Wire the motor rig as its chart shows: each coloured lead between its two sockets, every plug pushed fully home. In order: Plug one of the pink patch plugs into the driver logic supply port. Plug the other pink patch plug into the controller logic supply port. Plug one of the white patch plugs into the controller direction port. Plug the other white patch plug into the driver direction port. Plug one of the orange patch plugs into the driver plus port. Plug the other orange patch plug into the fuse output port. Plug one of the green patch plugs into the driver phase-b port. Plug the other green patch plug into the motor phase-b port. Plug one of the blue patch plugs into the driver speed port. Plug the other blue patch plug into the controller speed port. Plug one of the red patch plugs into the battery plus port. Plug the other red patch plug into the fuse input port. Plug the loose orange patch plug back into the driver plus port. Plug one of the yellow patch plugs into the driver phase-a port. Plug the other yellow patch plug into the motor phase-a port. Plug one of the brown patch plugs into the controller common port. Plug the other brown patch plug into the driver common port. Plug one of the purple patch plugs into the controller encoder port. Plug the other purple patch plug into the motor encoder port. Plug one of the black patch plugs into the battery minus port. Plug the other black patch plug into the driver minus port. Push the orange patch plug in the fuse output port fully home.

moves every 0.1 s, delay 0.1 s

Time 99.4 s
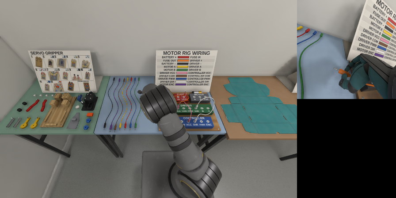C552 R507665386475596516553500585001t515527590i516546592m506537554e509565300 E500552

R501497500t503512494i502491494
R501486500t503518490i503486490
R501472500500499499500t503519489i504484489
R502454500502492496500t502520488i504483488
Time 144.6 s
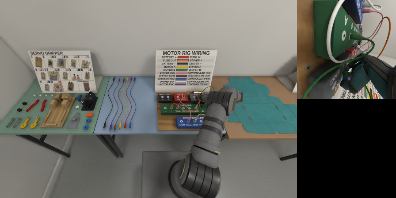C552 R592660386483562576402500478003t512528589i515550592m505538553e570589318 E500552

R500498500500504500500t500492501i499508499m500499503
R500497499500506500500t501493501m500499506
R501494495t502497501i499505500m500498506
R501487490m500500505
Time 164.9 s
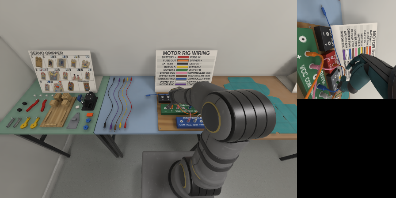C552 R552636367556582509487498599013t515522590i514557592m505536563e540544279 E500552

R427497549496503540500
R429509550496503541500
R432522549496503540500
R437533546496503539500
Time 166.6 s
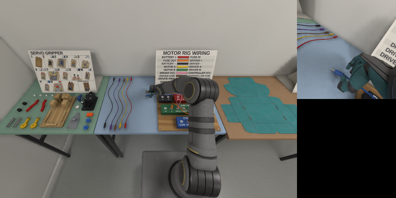C552 R504667395469595499496500600013t515522590i514557592m505537563e544571316 E500552

R492514499500505505500
R491516499500506504500
R495513499500504503500
R498507500500502501500
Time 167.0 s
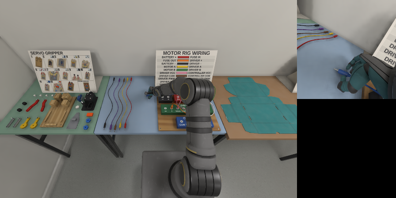C552 R502671395465594500501500600013t515522590i514557592m505537563e541572317 E500552

hold
R500501500
hold
hold
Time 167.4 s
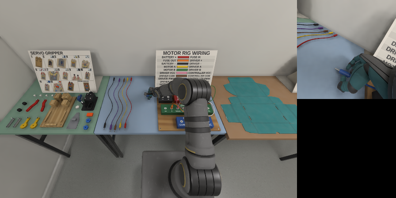C552 R501672395465594500501500600013t515522590i514557592m505537563e540573317 E500552

hold
hold
hold
Rt500505500i500495500
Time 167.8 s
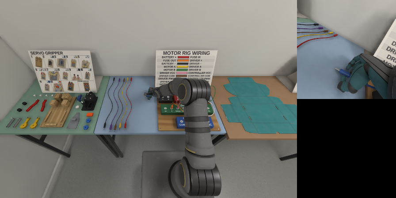C552 R501672395465594500501500600013t515522590i514557592m505537563e540573317 E500552

hold
Ri500495500
Rt500498500i501495500
Ri501495500
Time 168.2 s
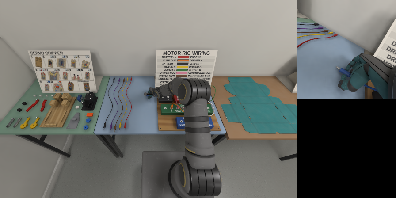C552 R501672395465594500501500600007t515525591i515552592m505537562e540573317 E500552

Ri501495500
Ri501495500
Ri500495500
Ri500495500
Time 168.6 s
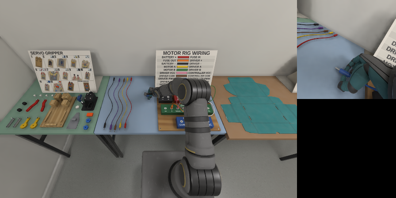C552 R501672395465594500501500600006t514522591i516546592m505537562e540573317 E500552

Rt500504499i500498498
Rt500508497i501496496m500500498
Rt501511496i502493495m500500497
R501497500
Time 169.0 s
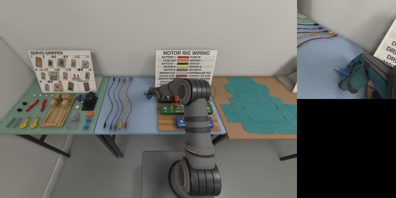C552 R501672395465594500501500600003t515525590i517545591m505537561e540573317 E500552

R501493500i501491496m500500497
R501486500i498494497
R501479500t501506497i497495497m500500497
R501478500
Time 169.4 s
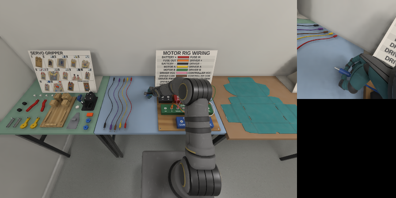C552 R501669394465594500501500600002t514526591i517544591m505537558e541571316 E500552

Rm500500498
R500492500i501494497m500500498
R500497500t501503498i501496498m500500498
Rm500500498
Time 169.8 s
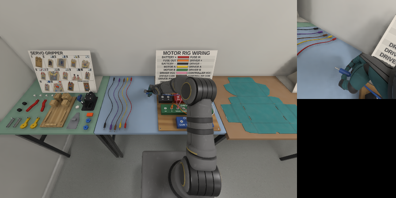C552 R501665395465594500501500600002t515526591i516544591m506537556e542569315 E500552

Rm500500498
hold
R501492500
R501478500
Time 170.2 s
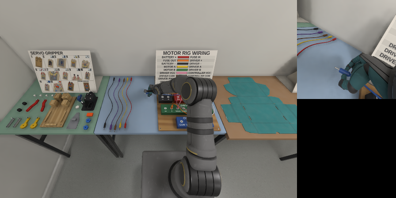C552 R501665395465594500501500600003t515526590i516545592m506537554e542569315 E500552

R502458499502498498500
R503438497506495495500
R511428492513490490500
R521426484520485485500
